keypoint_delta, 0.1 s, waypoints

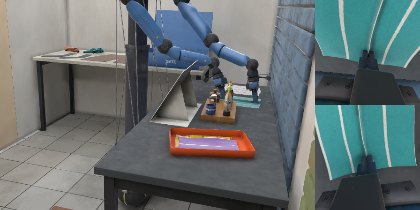R 441 549 2038, 36 92 -14, -36 0 -93, 2. L 622 552 1970, 19 98 -7, 35 0 94, 2. Base. Camera 568, 1 29 96, 100 -4 0

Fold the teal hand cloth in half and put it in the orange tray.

R501483499497501498500501506 L500485501501499495504499503 B500500500
